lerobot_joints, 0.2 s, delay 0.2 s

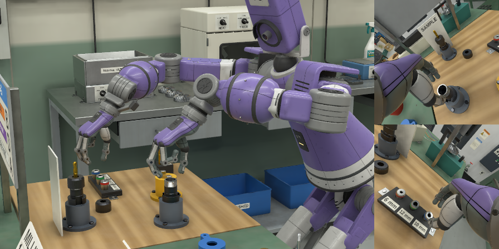R joints 124 39 -97 86 -112 59 -134, 655 -146 79, -1 0 -100, 99 16 -1, 35, tips 15 22 124, 24 72 126, 6 72 125, -10 40 66. L joints -49 121 88 113 67 -73 57, 554 213 139, 0 0 -100, -100 2 0, 44, tips 15 -18 124, 24 -76 125, 6 -76 125, -10 -40 67. Torso joints 376. Base. Camera 1065 1591 636, -36 -90 -25, -93 38 -1
{"right_j1.pos": 124.4, "right_j2.pos": 38.7, "right_j3.pos": -96.6, "right_j4.pos": 85.7, "right_j5.pos": -111.9, "right_j6.pos": 58.5, "right_j7.pos": -134.4, "right_grip.pos": 37, "right_thumb_x.pos": 15.1, "right_thumb_y.pos": 21.7, "right_thumb_z.pos": 123.9, "right_index_x.pos": 23.6, "right_index_y.pos": 72.2, "right_index_z.pos": 125.5, "right_middle_x.pos": 6.0, "right_middle_y.pos": 71.9, "right_middle_z.pos": 124.8, "right_ring_x.pos": -9.6, "right_ring_y.pos": 40.3, "right_ring_z.pos": 66.0, "left_j1.pos": -49.2, "left_j2.pos": 121.0, "left_j3.pos": 87.7, "left_j4.pos": 113.0, "left_j5.pos": 67.3, "left_j6.pos": -72.5, "left_j7.pos": 56.8, "left_grip.pos": 45, "left_thumb_x.pos": 15.1, "left_thumb_y.pos": -17.7, "left_thumb_z.pos": 124.0, "left_index_x.pos": 23.6, "left_index_y.pos": -76.1, "left_index_z.pos": 125.2, "left_middle_x.pos": 6.4, "left_middle_y.pos": -76.4, "left_middle_z.pos": 125.1, "left_ring_x.pos": -10.1, "left_ring_y.pos": -40.1, "left_ring_z.pos": 66.5, "t1.pos": 375.8, "forward.pos": 0.0, "left.pos": 0.0, "turn_left.pos": 0.0}

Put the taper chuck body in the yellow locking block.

{"right_j1.pos": 122.9, "right_j2.pos": 38.6, "right_j3.pos": -97.1, "right_j4.pos": 85.4, "right_j5.pos": -113.6, "right_j6.pos": 56.9, "right_j7.pos": -133.4, "right_grip.pos": 37, "right_thumb_x.pos": 15.2, "right_thumb_y.pos": 21.5, "right_thumb_z.pos": 124.0, "right_index_x.pos": 23.6, "right_index_y.pos": 72.5, "right_index_z.pos": 124.8, "right_middle_x.pos": 6.0, "right_middle_y.pos": 72.1, "right_middle_z.pos": 124.9, "right_ring_x.pos": -9.6, "right_ring_y.pos": 40.2, "right_ring_z.pos": 66.0, "left_j1.pos": -47.8, "left_j2.pos": 120.8, "left_j3.pos": 85.8, "left_j4.pos": 113.2, "left_j5.pos": 67.4, "left_j6.pos": -71.6, "left_j7.pos": 57.2, "left_grip.pos": 45, "left_thumb_x.pos": 15.2, "left_thumb_y.pos": -17.6, "left_thumb_z.pos": 124.0, "left_index_x.pos": 23.5, "left_index_y.pos": -76.2, "left_index_z.pos": 125.0, "left_middle_x.pos": 6.4, "left_middle_y.pos": -76.6, "left_middle_z.pos": 125.0, "left_ring_x.pos": -10.1, "left_ring_y.pos": -39.3, "left_ring_z.pos": 65.9, "t1.pos": 376.1, "forward.pos": 0.0, "left.pos": 0.0, "turn_left.pos": 0.0}
